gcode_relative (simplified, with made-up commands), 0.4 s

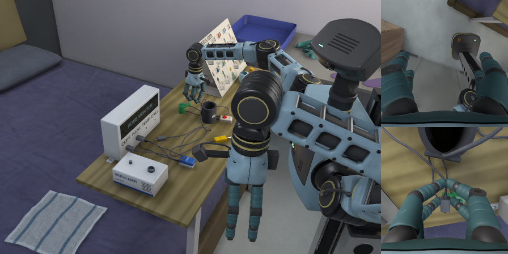R 433 -603 78, -3 1 -100, 61 79 -1, 0, tips 19 -3 131, 19 9 132, -19 16 131, -19 -13 131. L 321 348 437, 0 0 -100, 0 -100 0, 112, tips 19 66 131, 19 -66 131, -19 -66 131, -19 66 131. Base. Camera 404 812 932, 2 -81 -58, -100 -6 4

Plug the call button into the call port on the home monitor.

T1 G91 G1 X12.0 Y23.6 Z-0.1 A0.1 B-0.5 C8.1 S0.0
